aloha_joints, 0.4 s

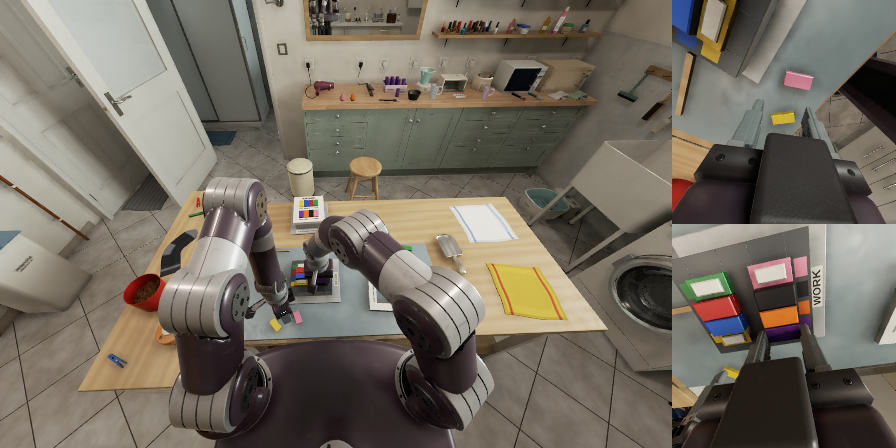R joints -35 30 52 68 0 29 34, 395 44 87, 0 0 -100, 1 -100 0, 44. L joints -6 36 27 127 -1 -10 -59, 295 164 79, -1 0 -100, -91 -41 1, 56. Torso joints 781. Base. Camera 19 -2 854, 65 -2 -76, -3 -100 0
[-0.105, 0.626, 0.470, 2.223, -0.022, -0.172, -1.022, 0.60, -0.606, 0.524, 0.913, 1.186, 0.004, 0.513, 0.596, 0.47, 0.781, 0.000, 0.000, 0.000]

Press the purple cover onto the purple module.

[-0.104, 0.628, 0.467, 2.220, -0.023, -0.167, -1.022, 0.60, -0.605, 0.550, 0.914, 1.172, 0.005, 0.503, 0.595, 0.35, 0.781, 0.000, 0.000, 0.000]
